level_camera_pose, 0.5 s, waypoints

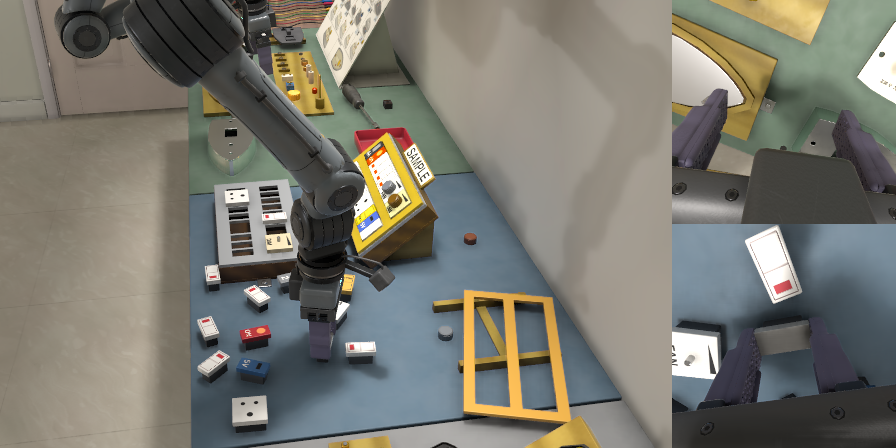R -18 757 869, 0 100 0, -14 0 -99, 43. L -174 638 1701, 6 99 16, 35 12 -93, 94. Base. Camera 789, 0 54 84, 100 0 0
R496689467500600500486500401043 L456659675506599516535512407094 B500500500

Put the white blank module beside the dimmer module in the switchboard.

R494683470500600500482500402031
